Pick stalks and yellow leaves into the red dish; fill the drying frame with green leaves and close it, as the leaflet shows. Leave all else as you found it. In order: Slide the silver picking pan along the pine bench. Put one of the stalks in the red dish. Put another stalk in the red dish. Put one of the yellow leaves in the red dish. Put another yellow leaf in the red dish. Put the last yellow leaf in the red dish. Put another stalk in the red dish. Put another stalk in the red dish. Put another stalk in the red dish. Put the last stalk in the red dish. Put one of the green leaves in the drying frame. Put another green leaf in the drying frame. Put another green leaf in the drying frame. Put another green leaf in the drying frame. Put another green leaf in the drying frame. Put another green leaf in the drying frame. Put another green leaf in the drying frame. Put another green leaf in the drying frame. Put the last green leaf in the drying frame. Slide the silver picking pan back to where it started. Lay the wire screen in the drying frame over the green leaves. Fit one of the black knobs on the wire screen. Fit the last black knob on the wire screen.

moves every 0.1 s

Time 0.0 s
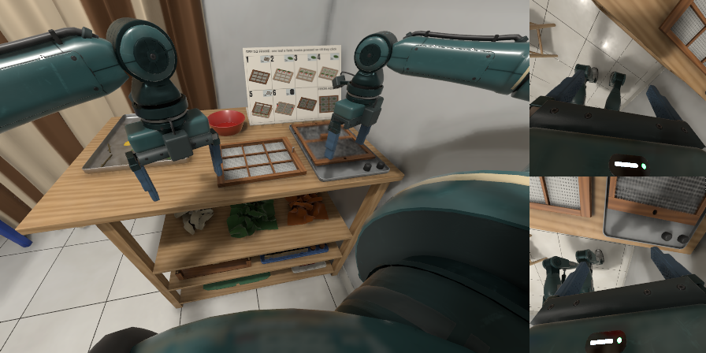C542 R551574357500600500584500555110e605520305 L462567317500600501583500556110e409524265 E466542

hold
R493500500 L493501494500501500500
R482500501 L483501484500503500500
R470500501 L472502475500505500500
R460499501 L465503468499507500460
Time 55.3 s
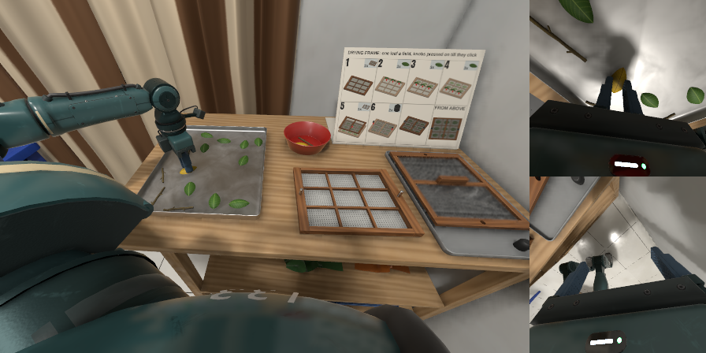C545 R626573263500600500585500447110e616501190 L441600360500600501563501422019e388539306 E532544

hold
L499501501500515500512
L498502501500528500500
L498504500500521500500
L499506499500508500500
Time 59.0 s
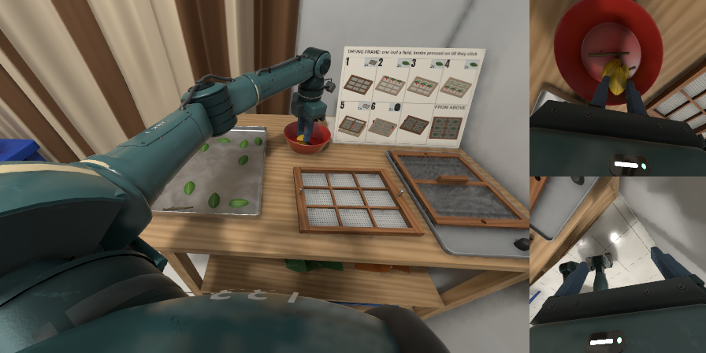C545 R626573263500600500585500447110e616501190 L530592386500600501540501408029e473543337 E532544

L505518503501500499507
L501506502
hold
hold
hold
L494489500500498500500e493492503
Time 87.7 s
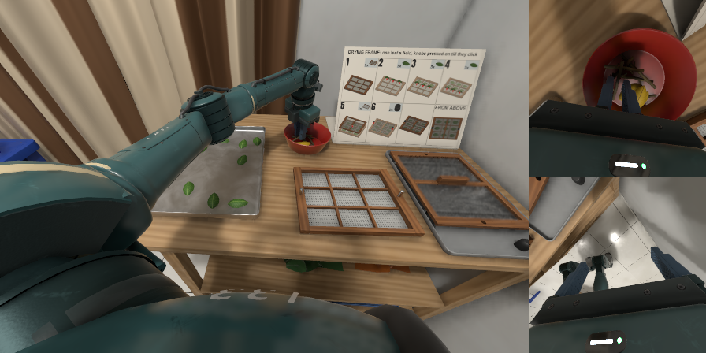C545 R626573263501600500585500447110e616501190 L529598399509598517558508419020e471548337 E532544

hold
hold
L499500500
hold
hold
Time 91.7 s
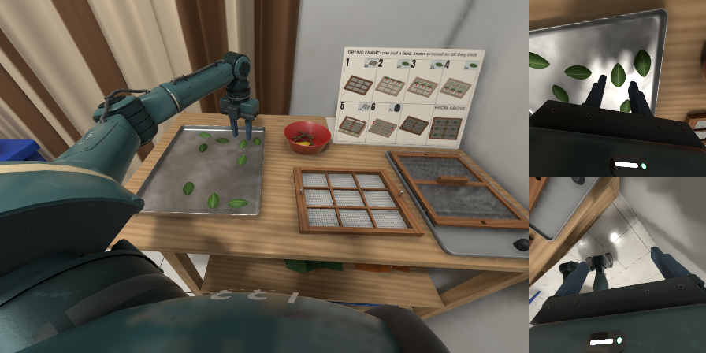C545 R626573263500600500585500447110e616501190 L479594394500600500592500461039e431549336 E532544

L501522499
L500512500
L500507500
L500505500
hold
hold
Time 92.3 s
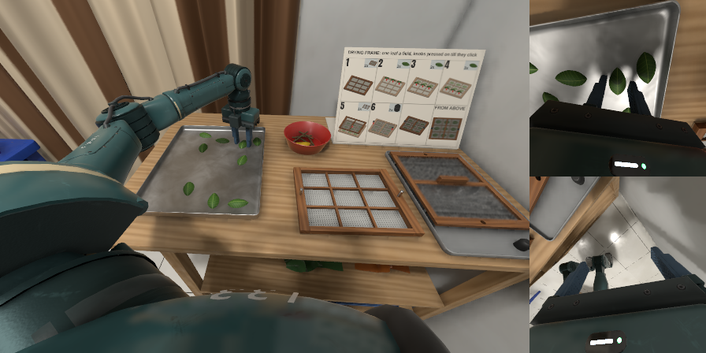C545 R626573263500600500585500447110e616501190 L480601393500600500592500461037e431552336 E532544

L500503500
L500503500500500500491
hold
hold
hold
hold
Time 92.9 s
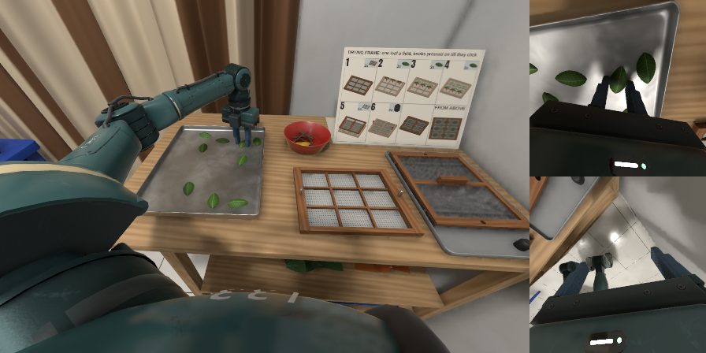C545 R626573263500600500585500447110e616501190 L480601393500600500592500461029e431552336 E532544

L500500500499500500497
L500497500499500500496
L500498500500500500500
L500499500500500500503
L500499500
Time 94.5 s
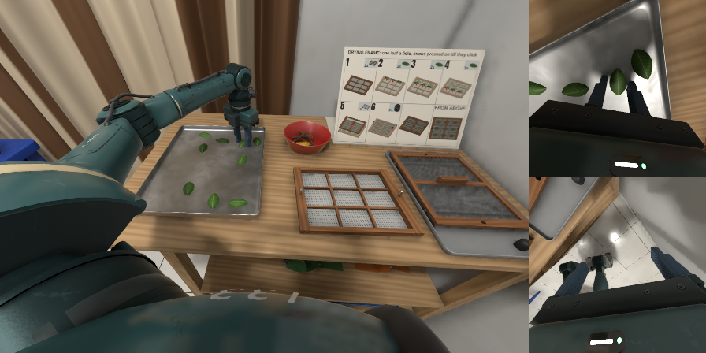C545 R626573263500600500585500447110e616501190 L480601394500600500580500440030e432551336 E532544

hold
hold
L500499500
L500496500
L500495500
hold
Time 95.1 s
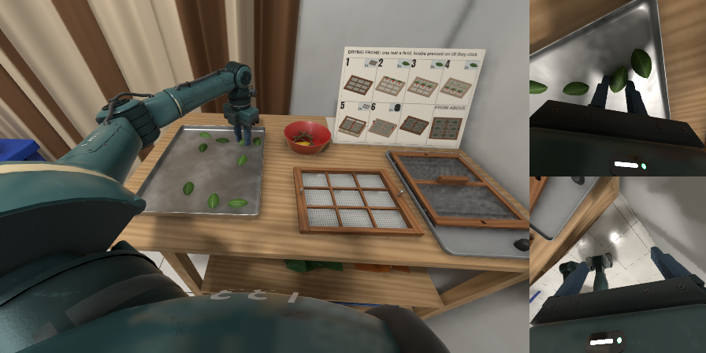C545 R626573263500600500585500447110e616501190 L480600394500600500580500440029e432551336 E532544

hold
hold
L503486499500501500495
L508472496500503500500
L523470488500507500500
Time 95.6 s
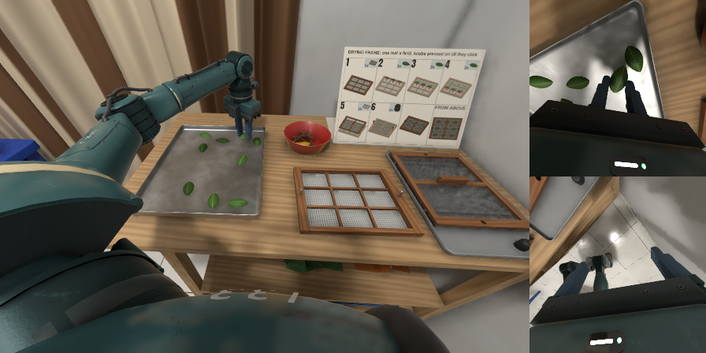C545 R626573263500600500585500447110e616501190 L482592393500600500578500437028e433549337 E532544

L538478480500510501500
L547488476500512501500
L549495475500513500500e525497505
L550499474499515500500
L550500474499516500500
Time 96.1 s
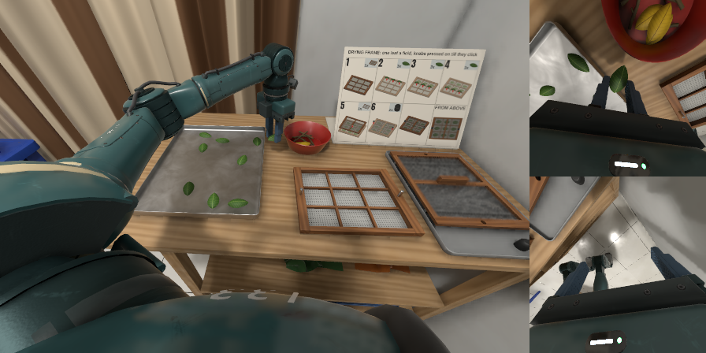C545 R626573263500600500585500447110e616501190 L508588379499600500560500420028e445547339 E532544

L550501474500516499500
L550500475500517499500
L550500474500517500500
L550500474500517500500e538496496
L549500475500517499500e538495494
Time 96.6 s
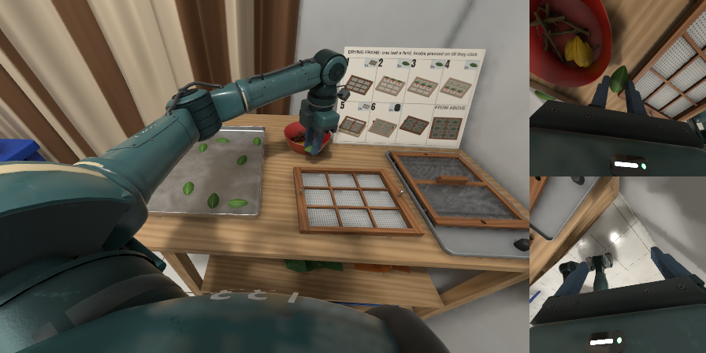C545 R626573263501600500585500447110e616501190 L535588365500600500532500405028e464547339 E532544

L550499475500517499500e542495491
L550500475500515500500
L550500474501514500500
L549502475501513500500
L547505476500511499500
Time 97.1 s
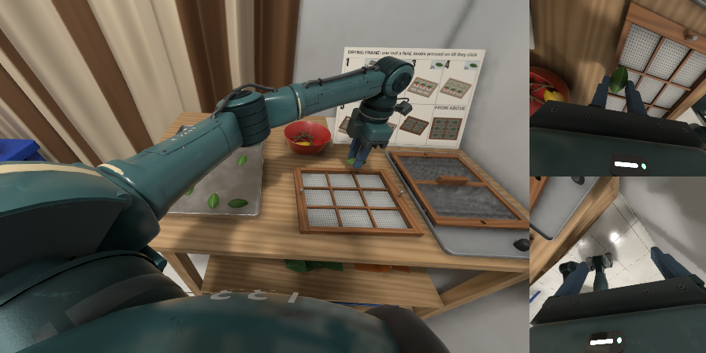C545 R626573263501600500585500447110e616501190 L560588353499600500507500400028e489545330 E532544

L536510482500508499500
L525513488501505499500
L512510494
L504504498500501500500
hold
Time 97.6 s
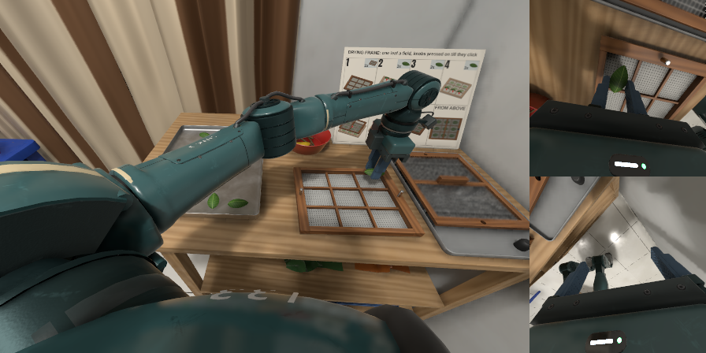C545 R626573263501600500585500447110e616501190 L571593347500600500498500400028e500545323 E532544

hold
L499508500
L499515499
L499516500
L500512500
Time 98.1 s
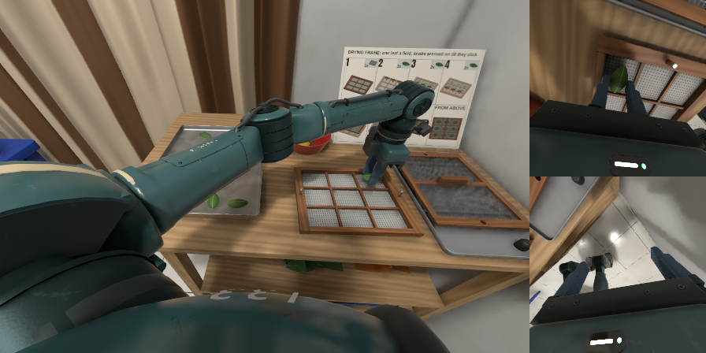C545 R626573263500600500585500447110e616501190 L571598347500600500498500400028e500548323 E532544

L500509500
L500506500500499500510
L500503500500499500506
L500501500500500500500
hold
hold
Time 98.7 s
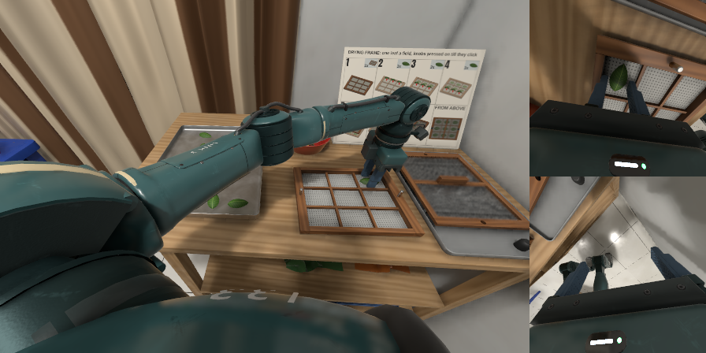C545 R626573263500600500585500447110e616501190 L571600347500600500499500400034e500549323 E532544

hold
L498487500
L494474499e492486508
L480471496500501500500
L464477492500502500506
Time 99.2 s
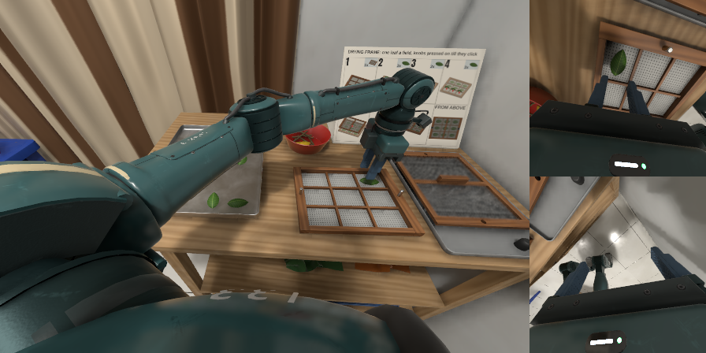C545 R626573263500600500585500447110e616501190 L565590346500600501498501400034e494545327 E532544

L454486491499502500500
L450494489499503501500
L449499489499503501500
L449500489499503500500e449502513
L449500490499503500500e449495510
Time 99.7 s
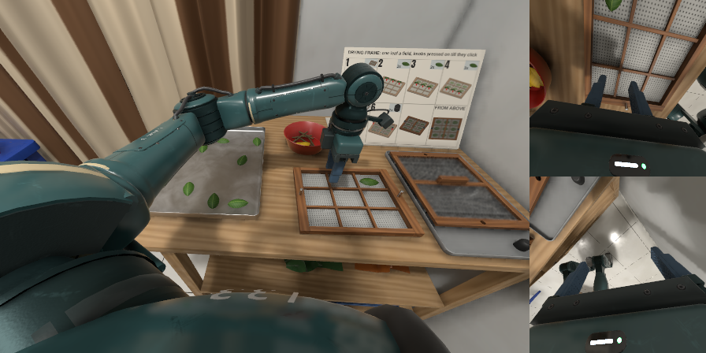C545 R626573263500600500585500447110e616501190 L538588340501600501492501400040e467549338 E532544

L449501489499503501500e449496506
L449501489499503501500e452501502
L449500489499503501500e451500499
L448500489499504501500
L449500490499504500500
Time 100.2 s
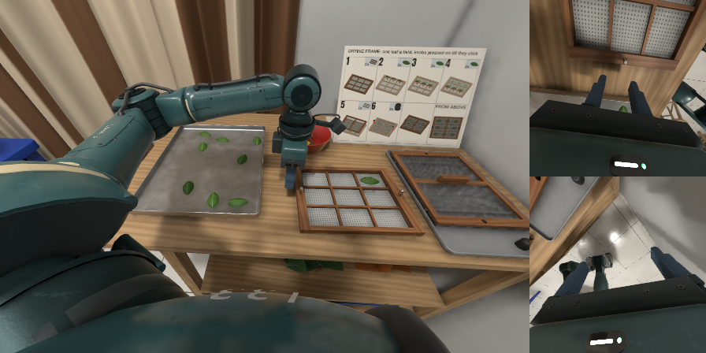C545 R626572263500600500585500447110e616501190 L511587335500600501486501401040e440547338 E532544

L449500490499503500500
L449501489499502501500
L450502490499502501500
L453505490499502500500
L464510493499502500500
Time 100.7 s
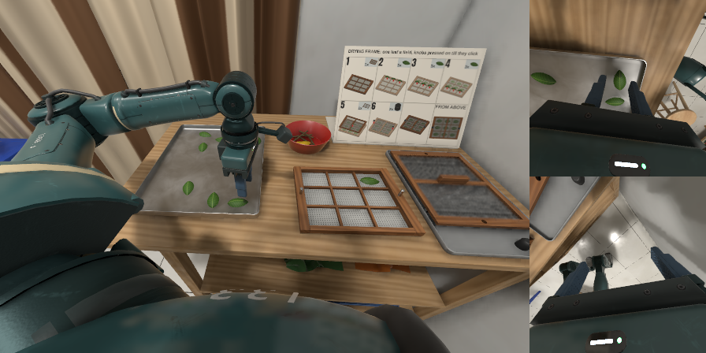C545 R626572263500600500585500447110e616501190 L485588329500600500482500402040e413546329 E532544

L477514495
L489511498
L496504499
hold
hold
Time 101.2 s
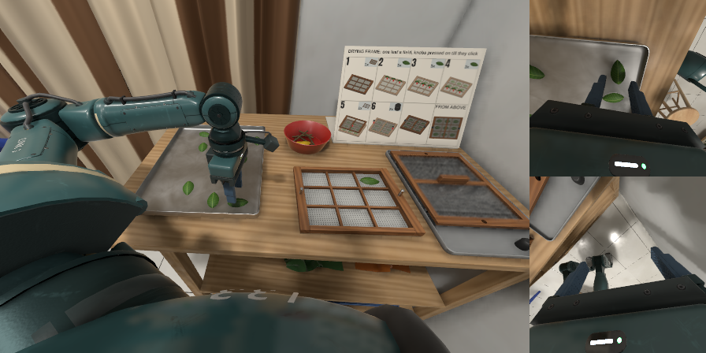C545 R626572263500600500585500447110e616501190 L480592329500600500481500402040e406546324 E532544

L502512500501499500500
L503523500
L502521500
L500512500
L500507500
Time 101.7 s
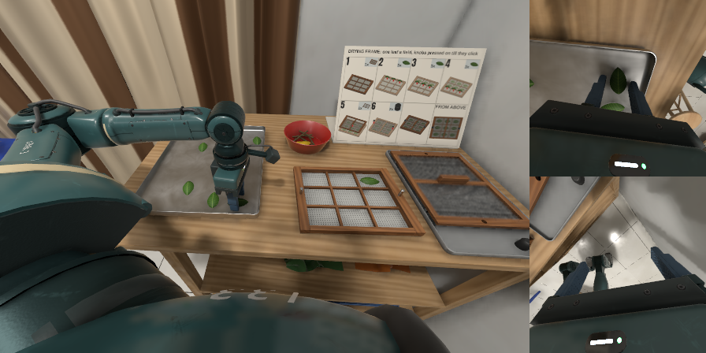C545 R626572263500600500585500447110e616501190 L481600329500600500482500402040e406548324 E532544

L500505500
hold
L500502500
hold
L500502500500500500500
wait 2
L500502500501500500488
hold
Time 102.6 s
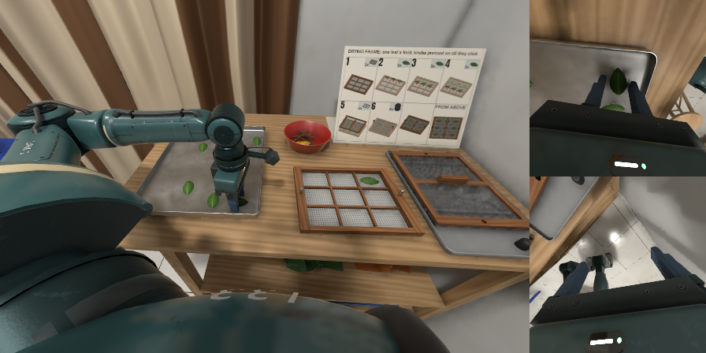C545 R626572263500600500585500447110e616501190 L481601329500600501482501402040e406548324 E532544

hold
hold
L500502500500500500497
hold
hold
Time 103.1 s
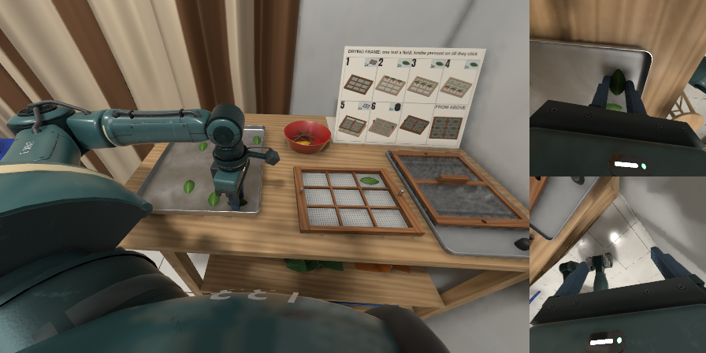C545 R626572263500600500585500447110e616501190 L481600329500600502482502402027e406548324 E532544

L500502501
hold
hold
L500500500
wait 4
L500500500
L500498500
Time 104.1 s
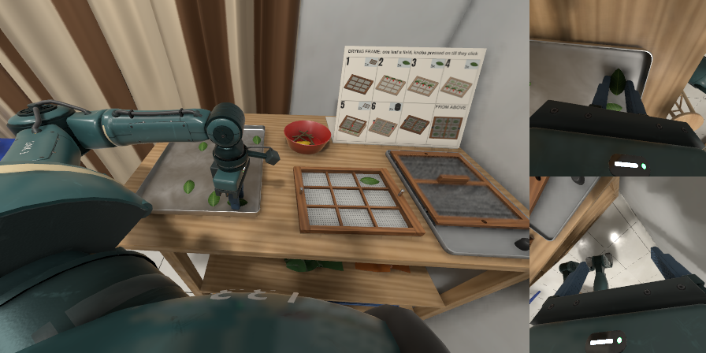C545 R626572263500600500585500447110e616501190 L481600328500600502482502402026e406548324 E532544

hold
hold
hold
L499500501500506500513
L497500502499510500500
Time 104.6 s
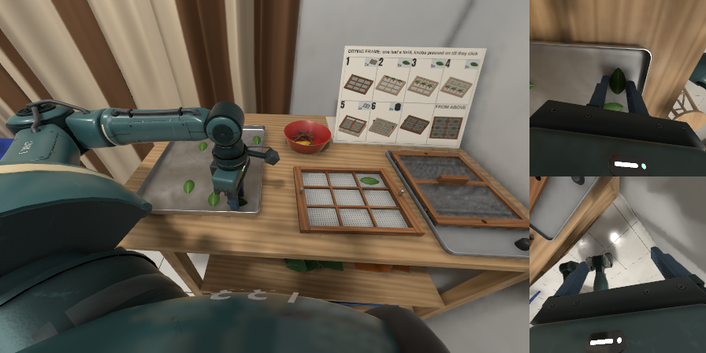C545 R626572263500600500585500447110e616501190 L481600329500600502477502403036e406548324 E532544

L498503501499508500500
L500506500
hold
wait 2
L500502500500500500488
hold
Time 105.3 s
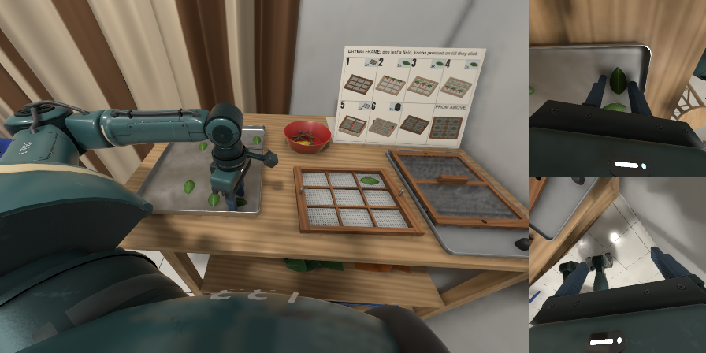C545 R626572263500600500585500447110e616501190 L481601329500600501472501404039e405548324 E532544

hold
hold
L500501501
L500498500
L500496500
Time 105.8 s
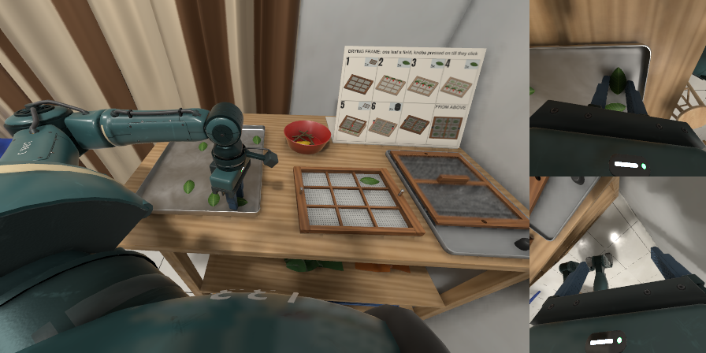C545 R626572263500600500585500447110e616501190 L481600329500600501472501404028e405548324 E532544

hold
hold
hold
hold
L500500500500501500512
L500500499500507500500
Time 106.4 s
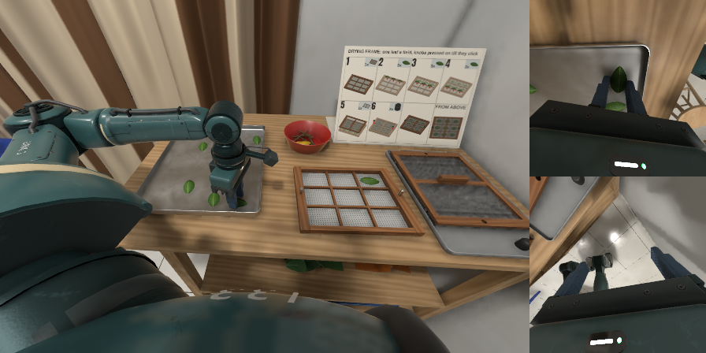C545 R626572263500600500585500447110e616501190 L481599329500600501471501404028e405548324 E532544

L501501499501511499500
L501504499501508499500
L500505500
L500504500
hold
L500503500500500500488
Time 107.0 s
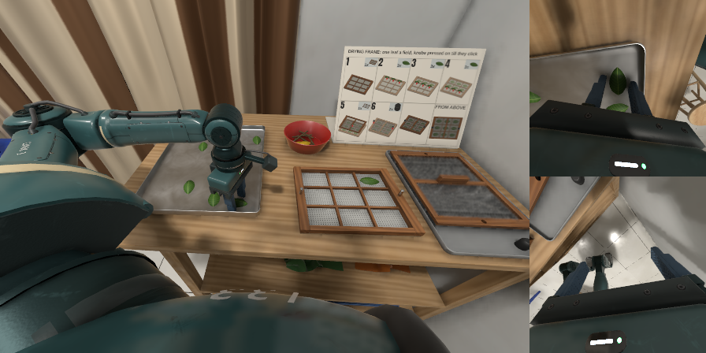C545 R626572263500600500585500447110e616501190 L481601329501600502461502408039e405548323 E532544

hold
hold
hold
L500502500
L500499500
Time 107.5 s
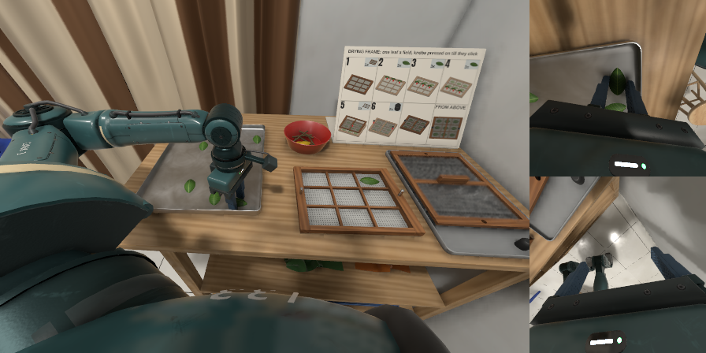C545 R626572263500600500585500447110e616501190 L481601328501600502461502408029e405548323 E532544

L500497500
L500497501
hold
hold
hold
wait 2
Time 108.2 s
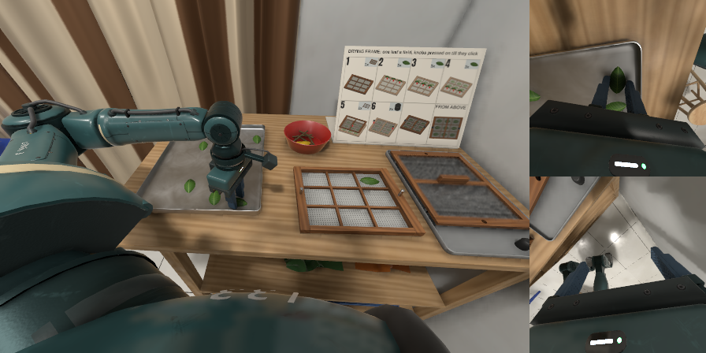C545 R626572263500600500585500447110e616501190 L481599329501600502461502408027e405548323 E532544

L500500501500476500512
L500501501500456501500
L501504501499467501500
L501506500
L500504500500498500500
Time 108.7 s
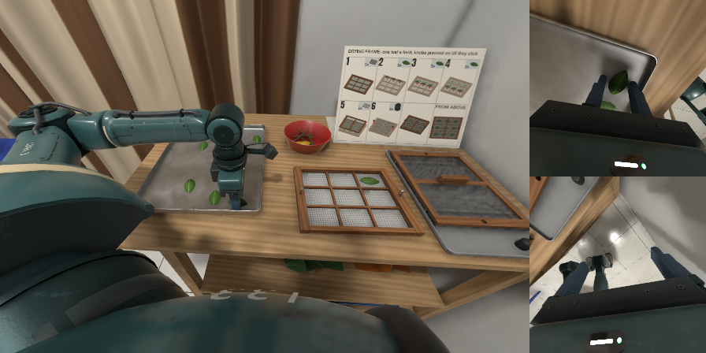C545 R626572263500600500585500447110e616501190 L481601329500600501503501400039e406549324 E532544

hold
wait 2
L499502500500500500488
hold
hold
L500502500
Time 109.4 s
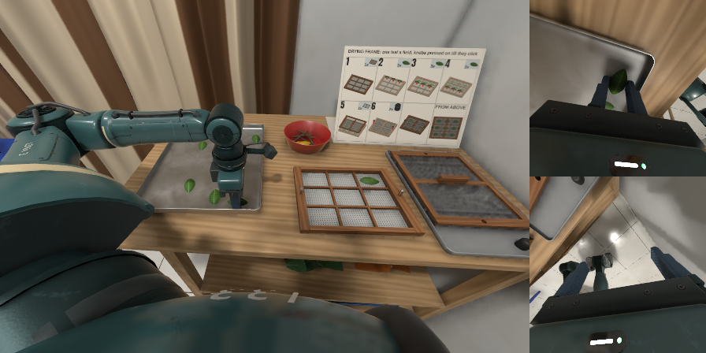C545 R626572263500600500585500447110e616501190 L481601329500600501504501400029e406549324 E532544

hold
L500499500
L500496500
hold
hold
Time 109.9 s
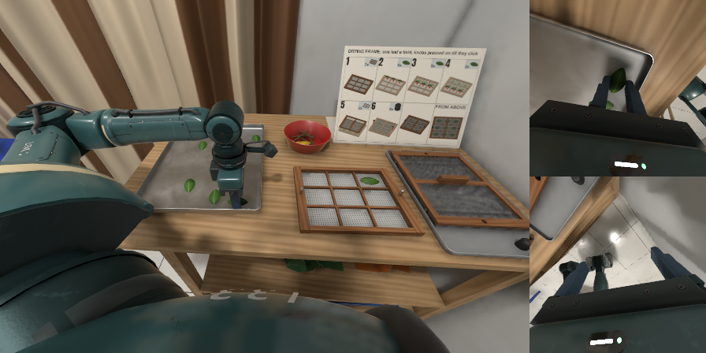C545 R626572263500600500585500447110e616501190 L481599329500600501504501400027e406548324 E532544

hold
hold
L500500500500503500512
L500500501500520500500
L499501502500536500500
L499503502500527500500
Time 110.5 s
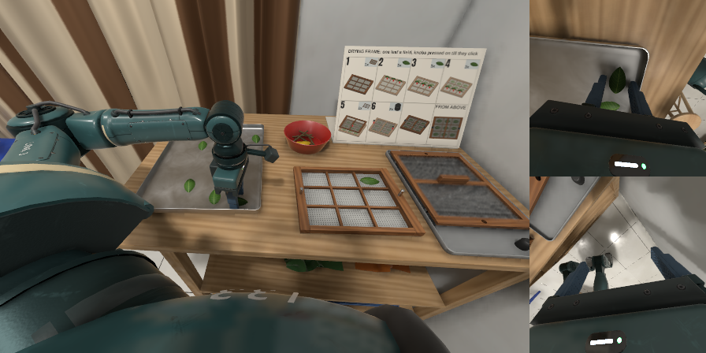C545 R626572263500600500585500447110e616501190 L481600329500600501476501403039e406548324 E532544

L500505501500511500500
L500504500
hold
hold
hold
L500502499500499500488
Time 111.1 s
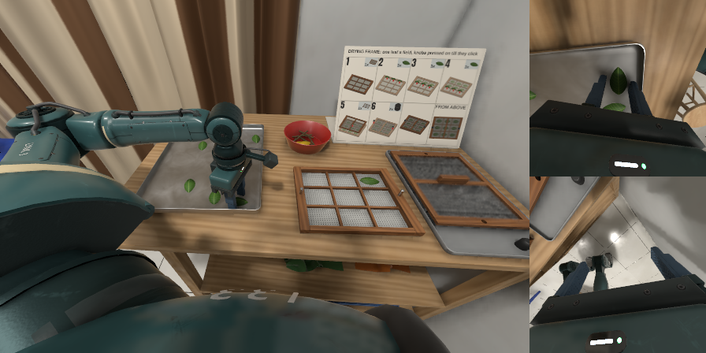C545 R626572263500600500585500447110e616501190 L481601330500600501467501406039e406549324 E532544

hold
hold
hold
L500502501
L500499501
L500496501
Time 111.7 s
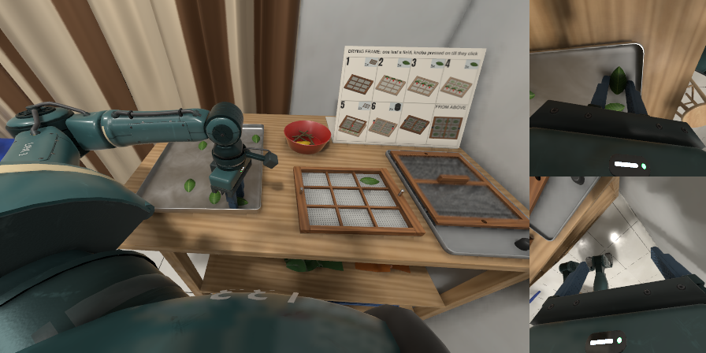C545 R626572263500600500585500447110e616501190 L481600329500600501467501406029e406549323 E532544

hold
hold
hold
L502486501
L507473502500499500500
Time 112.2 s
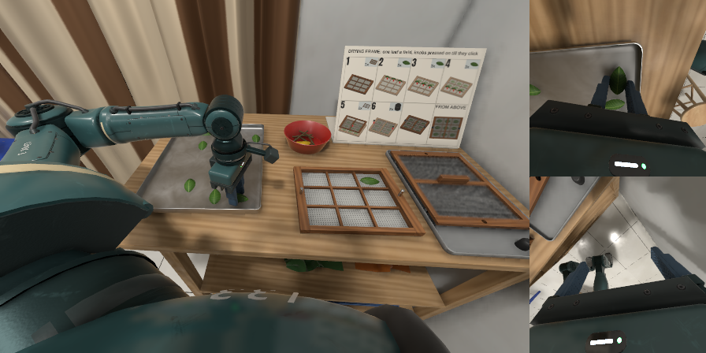C545 R626572263500600500585500447110e616501190 L481595330500600501468501405029e406548324 E532544

L523471506500498500500
L539477510500496500500
L548487512500495501500
L552495513500495500500e553502522
L552499513500495500500e552500517
